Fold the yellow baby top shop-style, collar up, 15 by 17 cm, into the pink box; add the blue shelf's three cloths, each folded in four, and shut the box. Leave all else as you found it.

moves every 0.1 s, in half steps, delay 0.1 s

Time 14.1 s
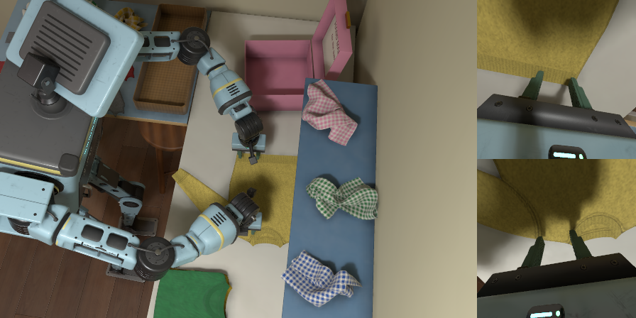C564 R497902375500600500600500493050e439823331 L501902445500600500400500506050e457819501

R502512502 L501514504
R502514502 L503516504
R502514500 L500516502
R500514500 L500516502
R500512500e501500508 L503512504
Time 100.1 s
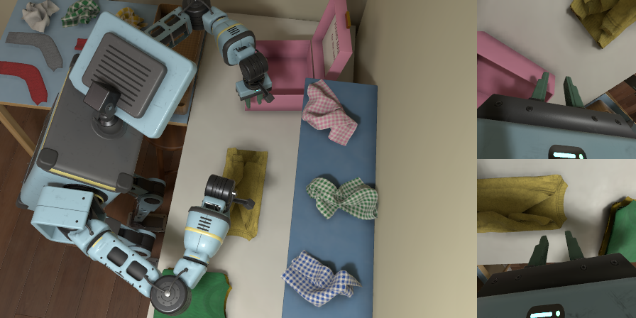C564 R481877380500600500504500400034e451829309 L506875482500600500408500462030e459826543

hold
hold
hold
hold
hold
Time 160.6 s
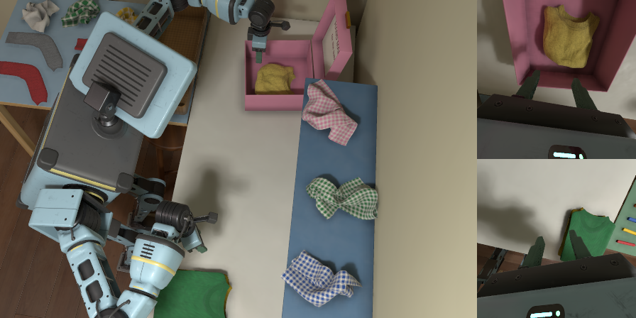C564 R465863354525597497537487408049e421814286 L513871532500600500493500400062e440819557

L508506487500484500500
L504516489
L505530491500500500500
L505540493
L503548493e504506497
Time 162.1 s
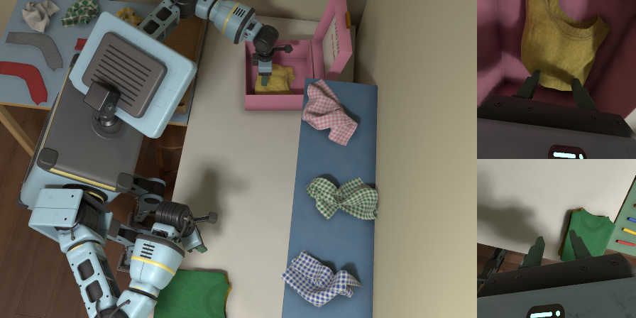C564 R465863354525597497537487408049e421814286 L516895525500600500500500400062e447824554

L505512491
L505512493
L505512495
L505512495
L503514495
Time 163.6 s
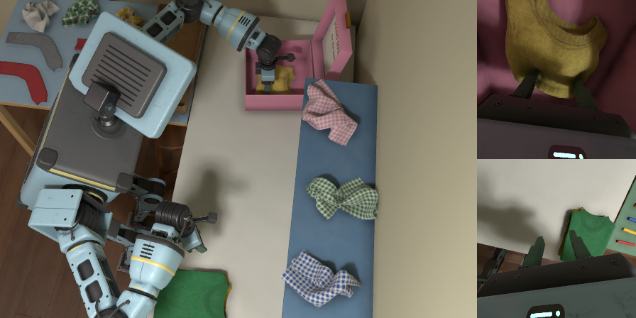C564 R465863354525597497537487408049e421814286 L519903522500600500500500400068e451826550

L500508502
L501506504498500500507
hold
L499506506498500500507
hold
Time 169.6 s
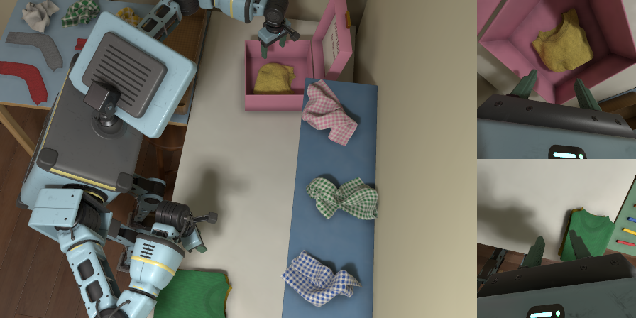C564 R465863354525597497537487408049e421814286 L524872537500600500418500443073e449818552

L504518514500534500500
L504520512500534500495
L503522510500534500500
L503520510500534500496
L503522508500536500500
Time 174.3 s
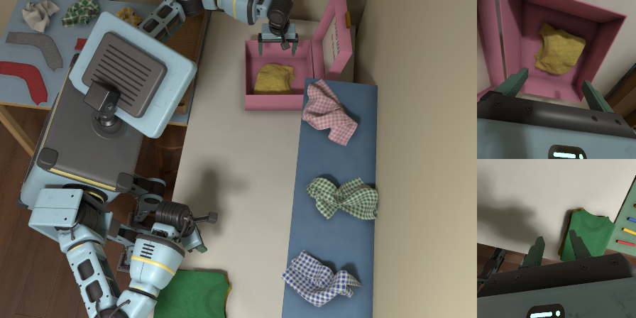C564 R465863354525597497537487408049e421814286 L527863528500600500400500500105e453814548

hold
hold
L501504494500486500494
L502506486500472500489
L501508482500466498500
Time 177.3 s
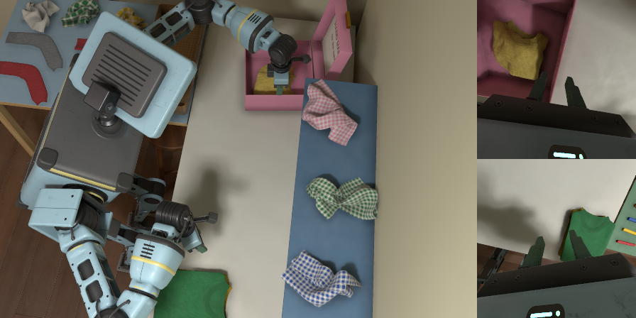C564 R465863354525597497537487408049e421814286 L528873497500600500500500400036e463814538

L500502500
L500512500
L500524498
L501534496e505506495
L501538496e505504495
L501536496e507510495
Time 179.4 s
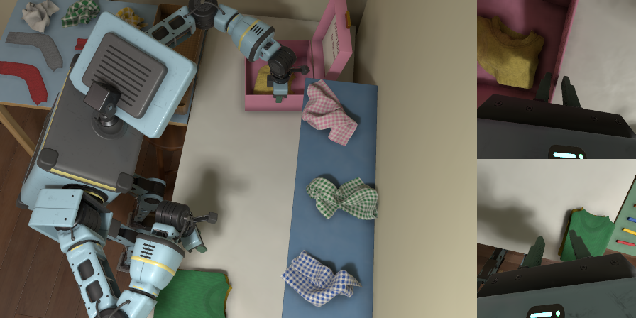C564 R465863354525597497537487408049e421814286 L529886496500600500500500400016e465818537

L500500500500500500494
hold
L500500500500500500492
hold
hold
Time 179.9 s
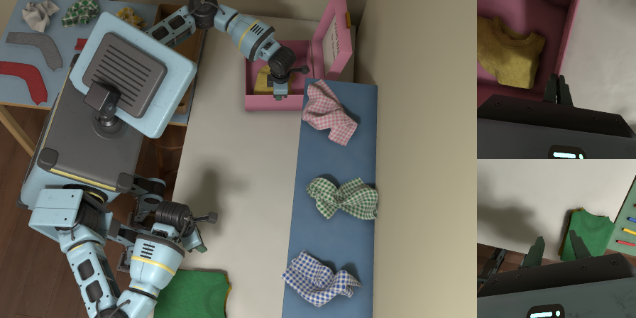C564 R465863354525597497537487408049e421814286 L529886496500600500500500400004e465818537

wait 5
L491500497
L483500496500504500500
L475500498
L472500500
L468500501500500500500
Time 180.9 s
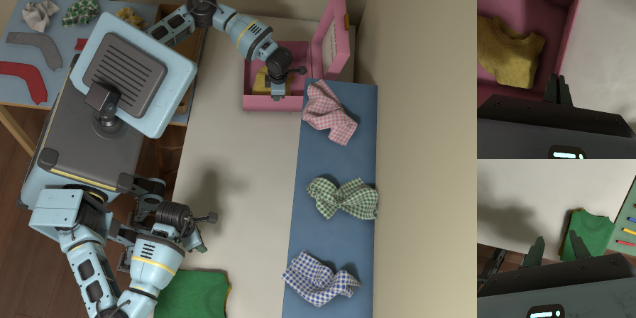C564 R465863354525597497537487408049e421814286 L525886495500600500498500400004e462818539

L466500501
L464500502502500502500
L462500502
L460500500500500502500
L460500500e478492517
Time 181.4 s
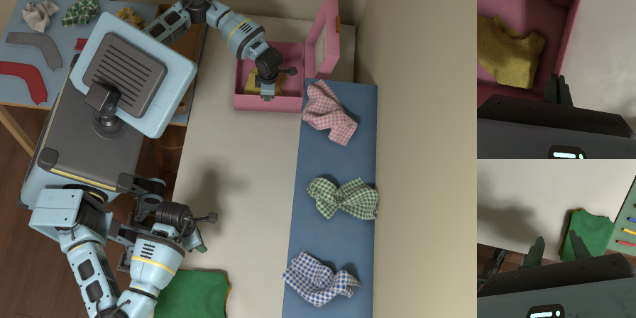C564 R465863354525597497537487408049e421814286 L516886495500600500496500400004e457819545

L459500498e480494517
L459500498502500500500
L459500498
L461500498
L461500496500500502500
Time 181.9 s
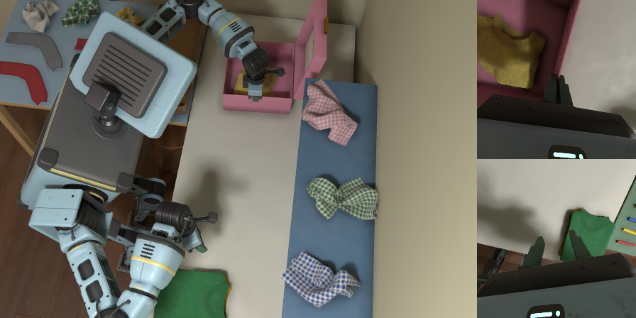C564 R465863354525597497537487408049e421814286 L506886494501600500494500400004e452819549

L463500496
L465502495502500502500
L469502495
L471502492502500500500
L472502492500502502500
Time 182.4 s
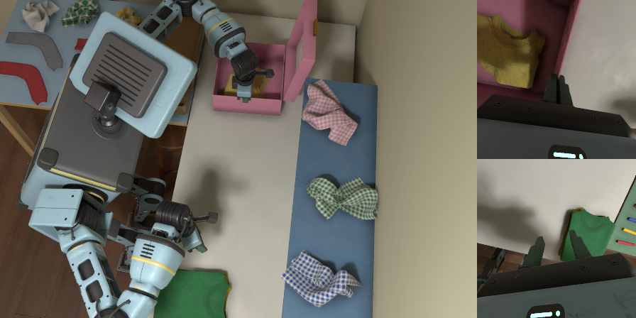C564 R465863354525597497537487408049e421814286 L498886493500600500492500400004e448819552

L474502488
L475502484500502502500
L477502479
L480502477500504500500e509488491
L480502475e511490490
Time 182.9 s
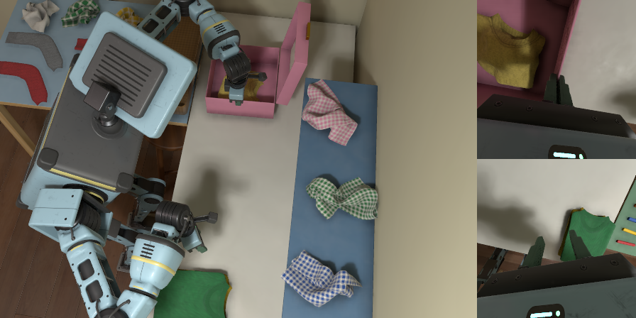C564 R465863354525597497537487408049e421814286 L491886489500600499491500400004e448819552

L482502474502504500500
L486502478502504500500
L491502483500504500500
L494502489
hold
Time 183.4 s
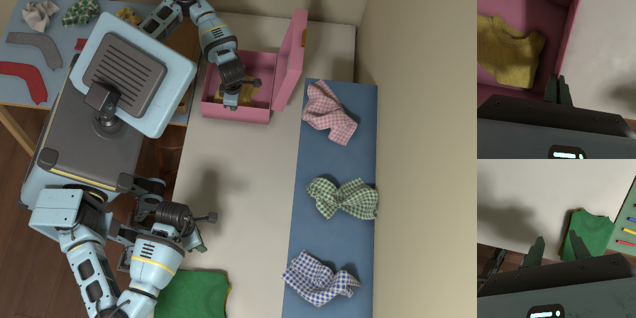C564 R465863354525597497537487408049e421814286 L488886484500600500487500401004e450818550

hold
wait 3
L497502490
L491502483
L488502477
L488502476
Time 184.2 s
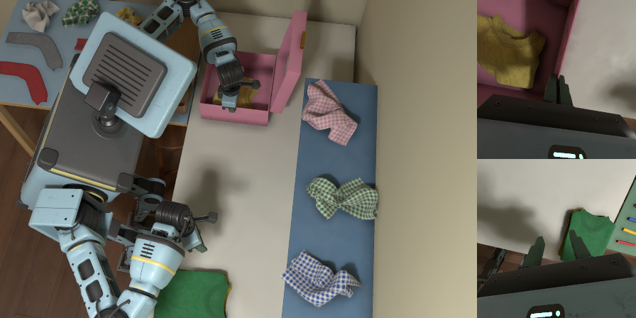C564 R465863354525597497537487408049e421814286 L487886482500600500487500401004e452818549

L488502472
L487502470
L487502468
L489502465
L492502463
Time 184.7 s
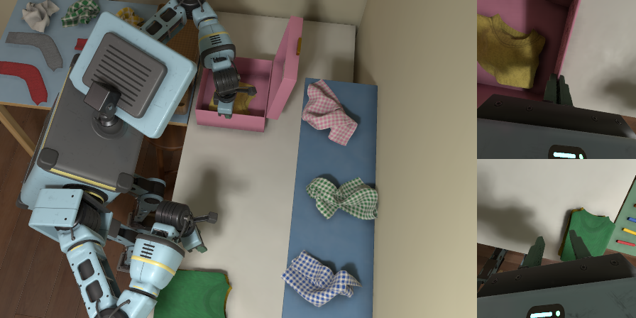C564 R465863354525597497537487408049e421814286 L483886476500600500487500401004e455817546

L496502458
L495502454e534488460
L494502448
L493502442
L493502440
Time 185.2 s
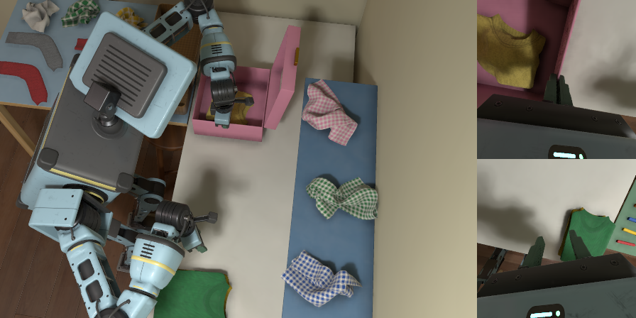C564 R465863354525597497537487408049e421814286 L481886464500600500488500401004e465815536

L493502438
L492502434
L492502432e538492431
L492502432e534488432
L492502432
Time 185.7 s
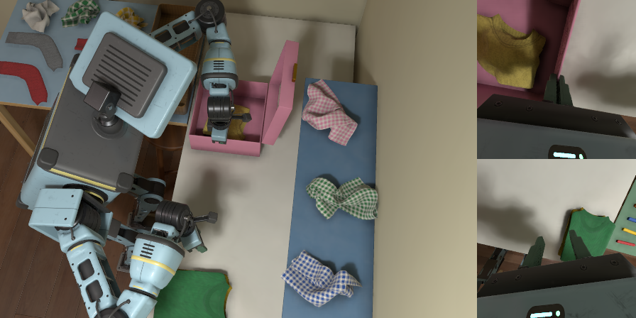C564 R465862354526597497537487408049e421814286 L479886448500600500488500401004e474813521

L492502434
L492502434
L493502438
L493502440
L493502444
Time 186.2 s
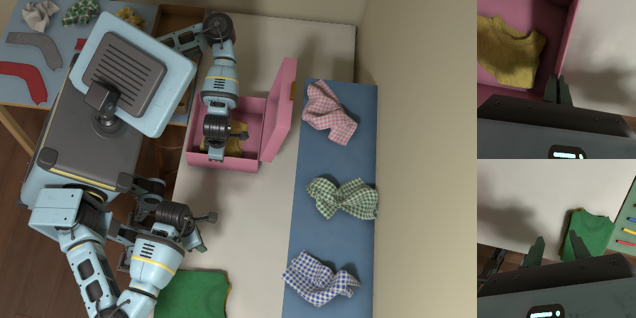C564 R465863354525597497537487408049e421814286 L477886432500600500488500401004e480813505

L494502450e510494446
L493502455e509496450
L494504462e506500463
L497504468
L499504478
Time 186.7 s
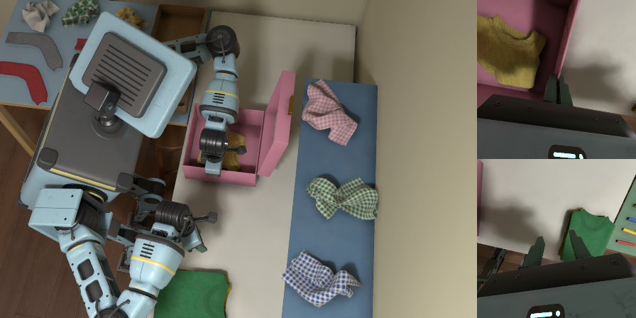C564 R465863354525597497537487408049e421814286 L475886421500600500488500401004e482812494

L500504484500502500510
L500502490500502500507
hold
hold
L500500498500500500510
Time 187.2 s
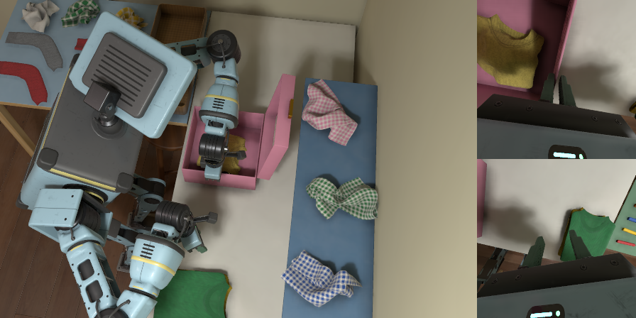C564 R465863354525597497537487408049e421814286 L475886418500600500487500401011e482813492

hold
hold
hold
L500500500498500500509
hold
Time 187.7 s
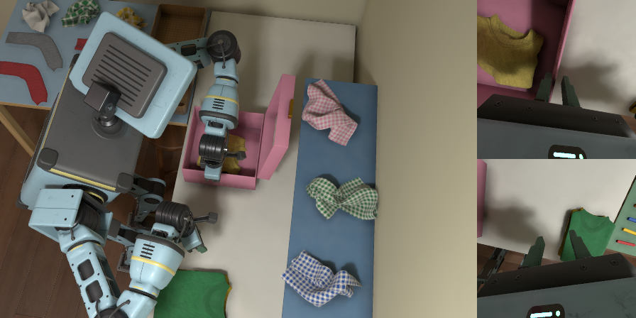C564 R465863354525597497537487408049e421814286 L475886418500600500487500401028e482813492

L500498500
L500490500
L500482500
L500470500
L500458500
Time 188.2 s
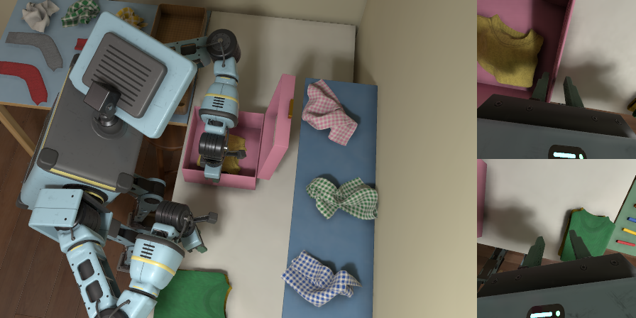C564 R465863354525597497537487408049e421814286 L475883418500600500487500401030e482811493

L500452500
L500454500
L500462500
L500470502
L500484500
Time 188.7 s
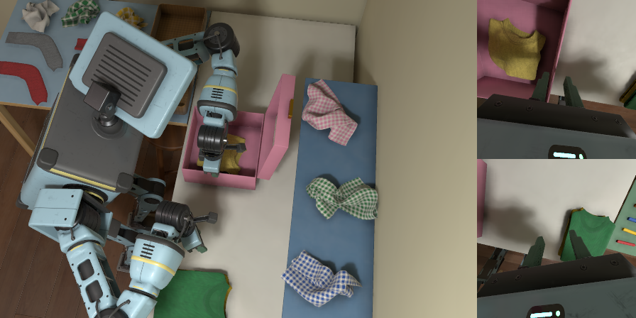C564 R465863354525597497537487408049e421814286 L475872418500600499487499401030e481806494

L500494500
hold
hold
R501500508500492502500 L504498512502514500500
R505500517499486504500 L508494525502526500500e495496523
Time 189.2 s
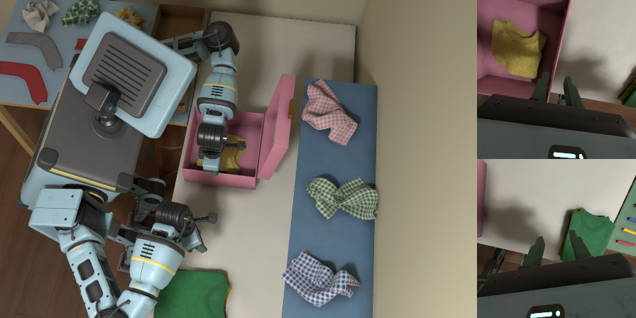C564 R465863355525597497539488409049e422814286 L475870419500600500483500401030e480806495

R506500525499482504500 L509492535500530500500e493498535
R506500527499480504500 L512492541500530500500e493502544
R505500530501482506500 L513492545500532500500e491506548
R505500532501482506500 L513490547500532502500e487500549
R507500533501482506500 L514490549502530502500e487502547
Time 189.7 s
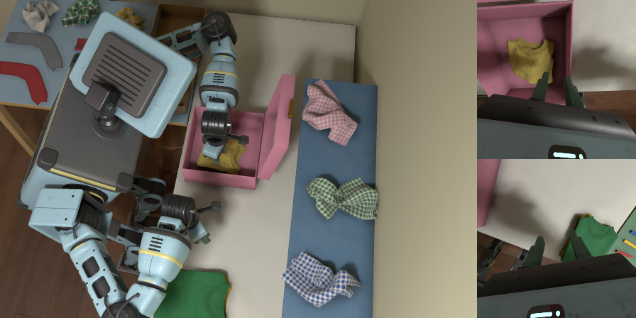C564 R467863362520598501554489417049e429813290 L478868430500600499455499411030e478806507

R507500535499482506500 L514490550502530500500
R508500537499480504500 L515490548500530500500
R508500537501480504500 L515492546500530500500
R508500539501482506500 L513494543500532500500
R508500539501482506500 L514496536502532500500
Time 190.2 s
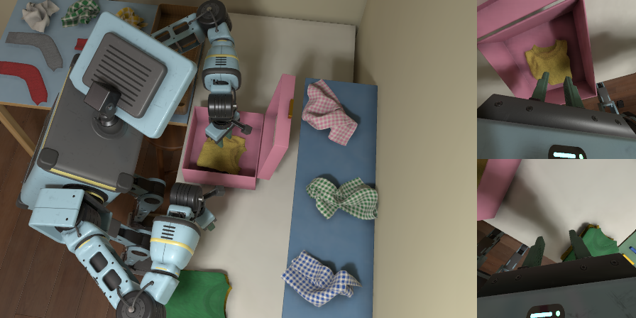C564 R469863372515599504568492427049e438812297 L482865443500600499432500427030e474808519

R510502541499482504500 L515500534500532500500
R510502541499482504500 L515502530498532500500
R509500543501482506500 L515504530498532498500
R509500543501482506500e529492534 L515506530496532499500e483510531
R513500545501482504500 L514508528496534499500e483510531
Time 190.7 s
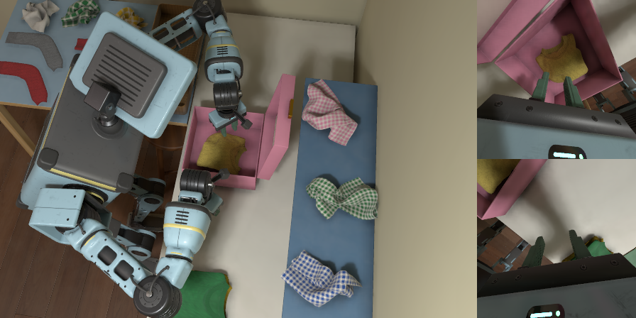C564 R472863384509599506580496440049e447812307 L486866451500600497413499451030e470811528

R515500548500482502496 L516508528496534499500e484510527
R516504554500484500500 L516510528498534498500
R519506560502484500500 L516510526498532498500
R520508566502484502497 L516512522496532501500
R523508569502484502495 L515512520496532501500
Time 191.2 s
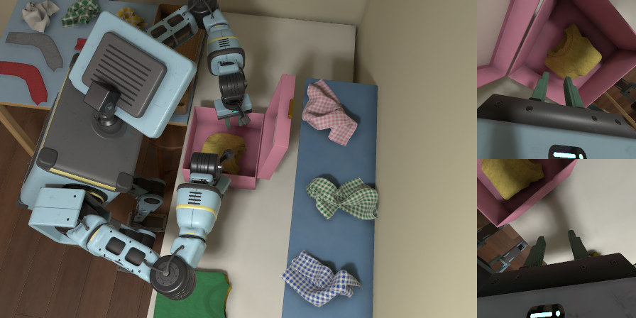C564 R476864397507600507588497452042e454812317 L490869458500600494403499477030e466814534

R525510571500484500500 L513514518496534499500
R525510569500484500500 L512514512498534498500
R524512567502484500500 L511512508498532498500
R524514565502484500495e522504561 L509514505496530499500
R521514559502484502500 L506514501498520498500e500504500
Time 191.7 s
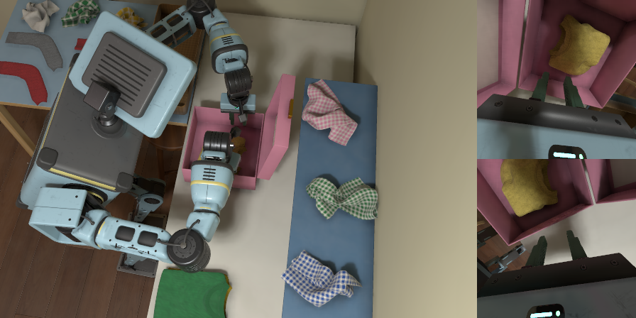C564 R483867415505600509594498466035e462814334 L493872461499600490400500508030e464818537

R520514554500484502497 L504516499
R519514546502484500500 L506516497
R518518538502484500500 L504520499
R514518528502484500500 L504520499
R511520517500484500500 L504522499
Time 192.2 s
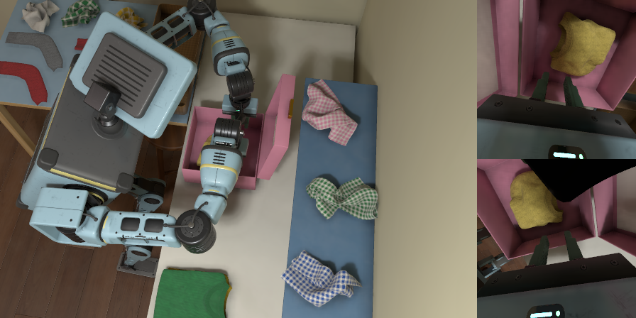C564 R488871429502599510598500482032e466818349 L495877461499599490401500514030e465820537

R507524507 L504526499
R506532501500498500497 L504530499
R506542499500500500497 L504536499
R506548499 L506540499
R504552499 L506542499
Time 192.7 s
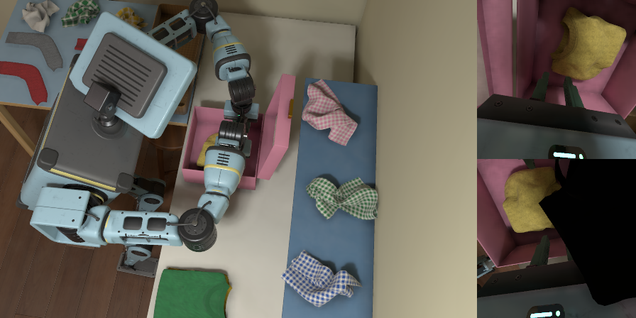C564 R490881430501599510599500487029e467824351 L496886461499599490401500513030e465824537

R504556499e500524500 L504542499e504512497
R504554499 L502540500
R504548499 L502534500
R504540499 L502530500
R502530500 L502522500
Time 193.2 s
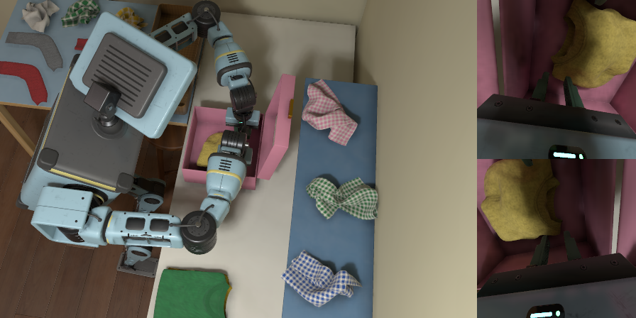C564 R491894429501600510599500487029e467830351 L497896461499600490401500513030e466828536

R500516500 L502512500
R500504500
hold
hold
R500508500 L500506500
R500516500 L500514500
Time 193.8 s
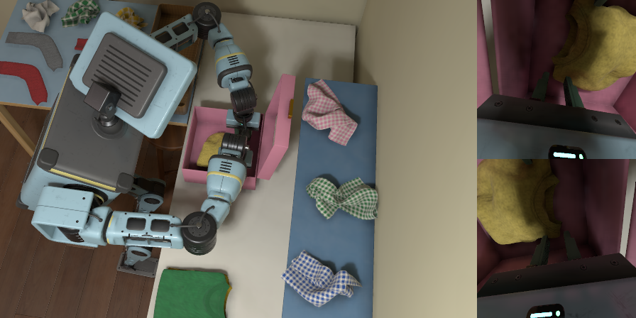C564 R491897429502599510599500487029e467832351 L497898461499600490401500513030e466829535

R500522500 L500522500
R502524500 L500524500
R502524500 L502524500
R500522500 L502522500
R498520500 L500518500
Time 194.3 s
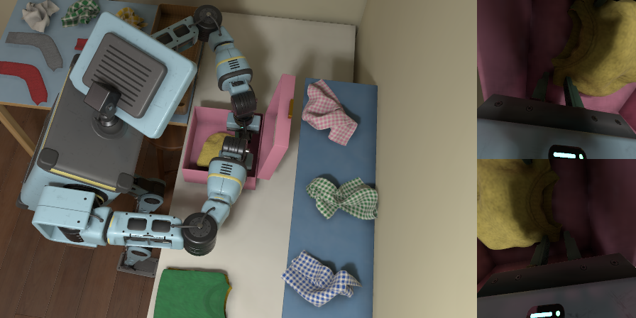C564 R491903429502600510599500487029e467835352 L497904461499600490401500513030e467832535

R500514500 L500514500
hold
R500502500
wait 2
R502502500 L500506500498500500500
hold
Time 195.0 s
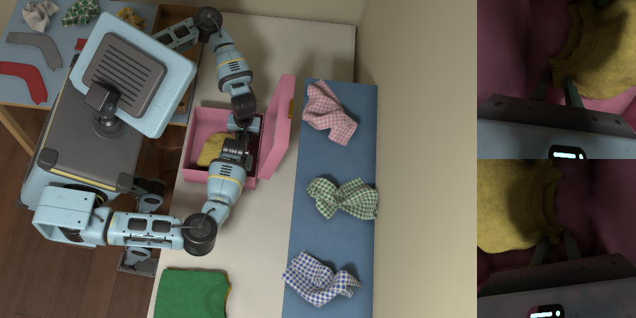C564 R491905429501599510599500487029e467837352 L497906461499599490401500513030e467833535

L500504500500500500500
hold
hold
hold
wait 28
R500504500500500500497 L500504500500500500497
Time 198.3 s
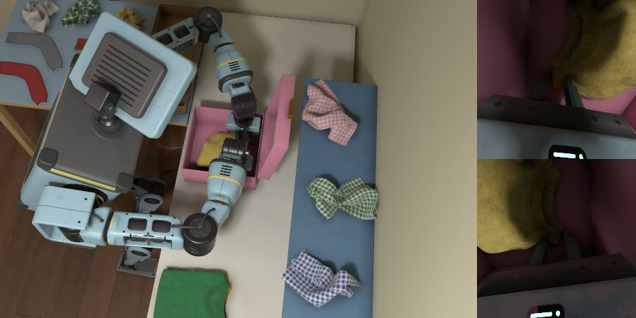C564 R491905429501599510599500487029e467837352 L497906461498599490401500514030e467833535

R498504500 L498504500
R496502501500500500496 L496504501500500500494
R494502501 L494504501
R494502501500500500494 L494504503500500500495
R494502501 L492504503
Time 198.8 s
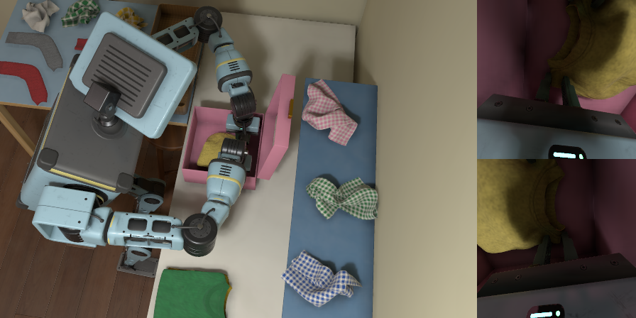C564 R490905430501599510599500487016e467837352 L496906461498599490401500514017e466833535

R496502501500500500495e500494498 L494504501500500500494
R494502501 L492504501
R494502501500500500496 L492504501500500500497
R492502501 L492504501
R494502501 L494504503
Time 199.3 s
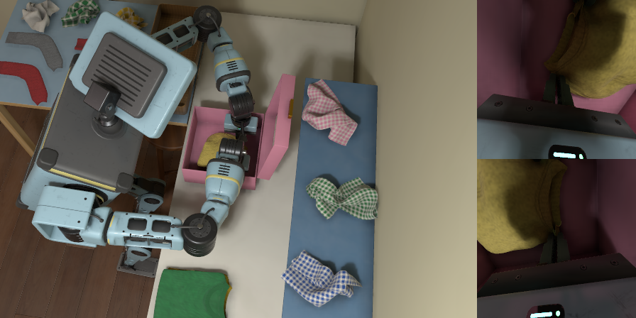C564 R488905430501599510599500487005e467836352 L494906461499599490401500514006e466833536

R496502501 L494504503500500500500
hold
hold
R498502500500500500495 L496504501500500502495
hold
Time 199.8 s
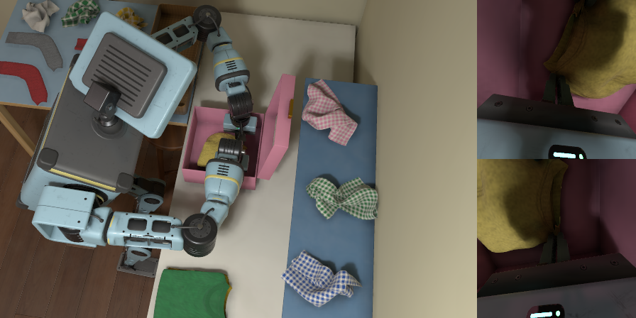C564 R488905430502599510599500487005e467836352 L494906461499599490401500514006e466833536

hold
R500504500
hold
R500502500
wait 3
R498494500 L496496503
R498484500 L494486503
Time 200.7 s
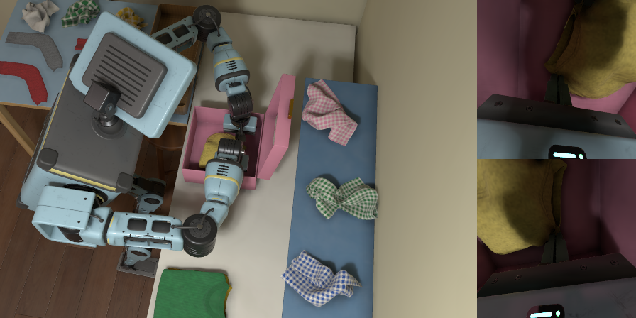C564 R488905430502599510599500487002e467836351 L494905461498599490401500514002e466833536

R498476500 L494478501e497484507
R496472501 L494474501e497480507
R494468501 L494470501
R496466501 L494468501
R496468501 L492470501
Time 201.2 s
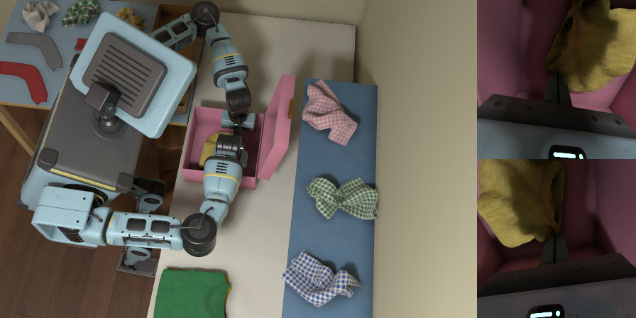C564 R487897430502599510599500487002e467832350 L492898462498599490401500514002e465829537

R494470501 L492470501
R490470502 L490470502
R488470502e500478498 L486470502
R486470502e500476498 L484470502
R484470502 L482470503
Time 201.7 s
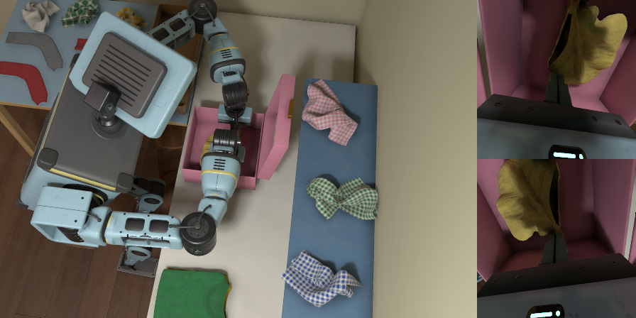C564 R484889430502599510599500487002e467827350 L489890462498599489401500514002e463825539

R482472503 L480472503
R482472503 L482474503
R486478502 L486478502
R490484502 L488484502
R494492501 L494492501
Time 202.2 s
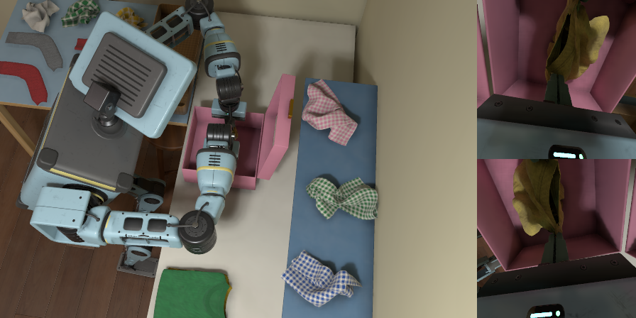C564 R480882431502599510599500487002e467823350 L485883463498599490401500514002e461823541

L498498500
hold
hold
R498488500 L498488500
R494476501 L494476501
R492468501 L492468501
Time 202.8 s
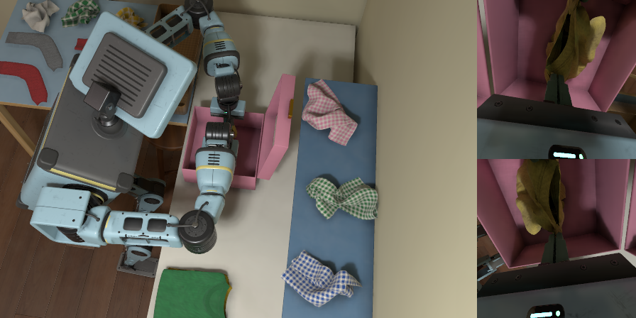C564 R479879431501599510599500487002e467822350 L484880463498599489401500514002e461822542

R492466499 L490466502
R492462499 L490462502
R490458502 L490458502
R490454502e496468503 L490456502e492472503
R490454502 L490454503e492472503
